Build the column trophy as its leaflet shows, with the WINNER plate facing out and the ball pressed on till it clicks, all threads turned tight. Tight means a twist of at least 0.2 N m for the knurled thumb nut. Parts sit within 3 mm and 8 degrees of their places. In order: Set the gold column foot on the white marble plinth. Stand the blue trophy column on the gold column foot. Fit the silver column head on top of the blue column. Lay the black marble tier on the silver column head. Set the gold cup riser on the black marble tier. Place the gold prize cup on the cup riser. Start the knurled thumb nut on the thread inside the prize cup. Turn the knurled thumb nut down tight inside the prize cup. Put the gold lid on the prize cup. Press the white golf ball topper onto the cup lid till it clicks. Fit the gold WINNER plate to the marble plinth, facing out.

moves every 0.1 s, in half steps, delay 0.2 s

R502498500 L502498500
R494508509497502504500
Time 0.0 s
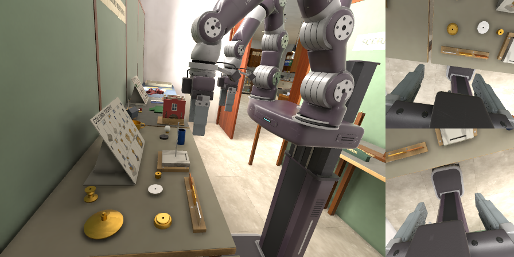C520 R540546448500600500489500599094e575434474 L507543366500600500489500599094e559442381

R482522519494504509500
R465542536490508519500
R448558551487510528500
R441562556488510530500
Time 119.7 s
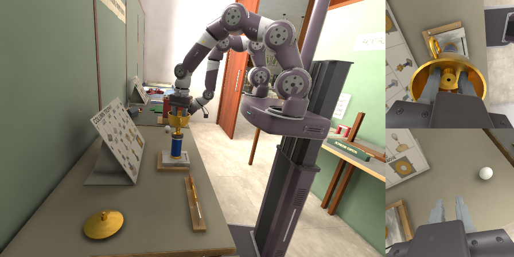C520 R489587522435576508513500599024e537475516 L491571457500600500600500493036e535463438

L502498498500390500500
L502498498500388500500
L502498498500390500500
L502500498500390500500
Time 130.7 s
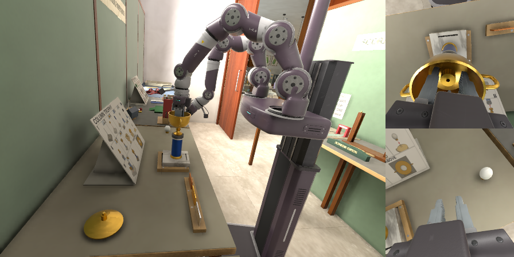C520 R489587522435576508513500599024e537475516 L490571456500600500484500401040e534463438

L502434498
L500434498500498500500
L495446495500492500500
L485462491500484500497
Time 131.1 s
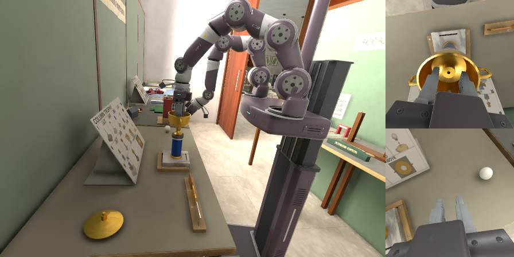C520 R489587522435575508513500599024e537475516 L490560457500600500484500401040e539457436

L474478485502474502500
L465486481502466502500
L461492479501462504500
L459494478503462505500
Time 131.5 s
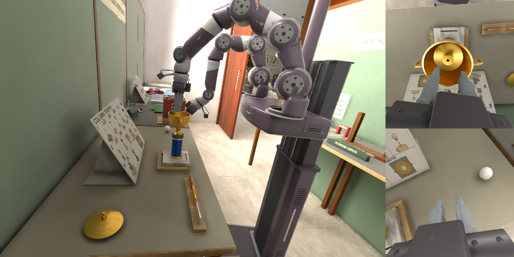C520 R489587522435576508513500599024e537475516 L485554454499600501501501400037e538456434

L462494477503460505500
L464496477503460505500
L466498475503462505500
L471500472503462505500
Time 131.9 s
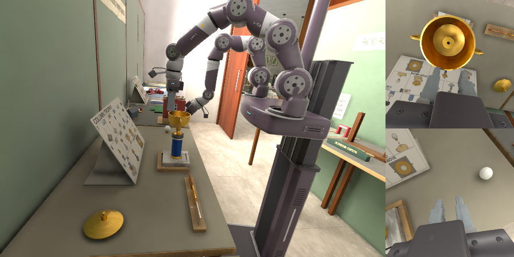C520 R489587522435576508513500599024e537475516 L478553450496600502526503404037e535458431

L473504471503462505500
L475506469503462505500
L480510468503462505500
L482510464503460505500
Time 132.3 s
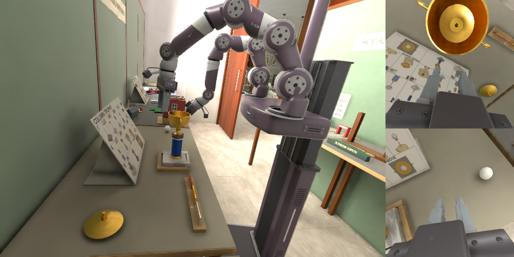C520 R489587522435576508513500599024e538475516 L471554444492600503554506416037e532460429

L487514463503462505500
L489516461503462505500
L493518460503462505500
L493518460503460505500
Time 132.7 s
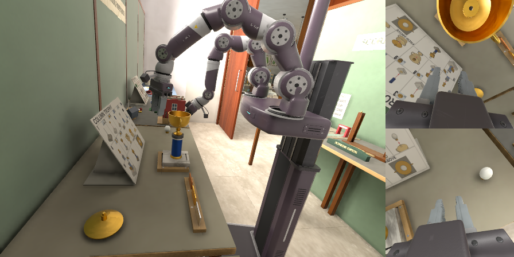C520 R489587522435576508513500599024e538475516 L467557436489599503575510435037e530461425

L493518460505460505500
L493518460506462503500
L493518460506462503500
L491518460503462505500
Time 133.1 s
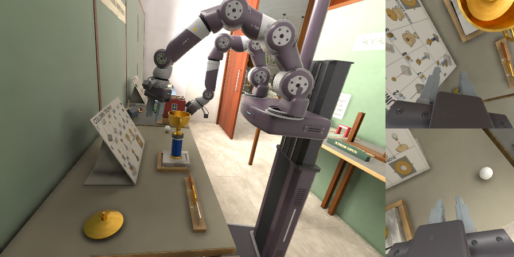C520 R489587522435576508513500599024e538475516 L465561429485599502589514456037e529463421

L491518460503462505500
L491518460505462505500
L493518460505462505500
L493520460505462505500
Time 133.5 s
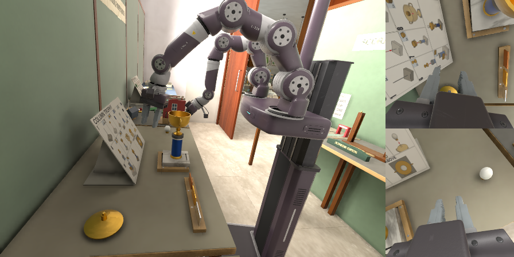C520 R489587522435576508513500599024e538475516 L463565421483598501597517483037e527465417

L493520460505462505500
L493518460507460505500
L491518460507460505500
L491518460505462505500
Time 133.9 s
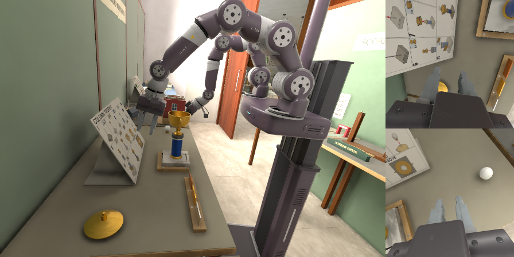C520 R489587522435576508513500599024e538475516 L461570411479598500597521515037e525468413

L491518460505462505500
L491518460507462505500
L493518460507462505500
L494518458507462505500
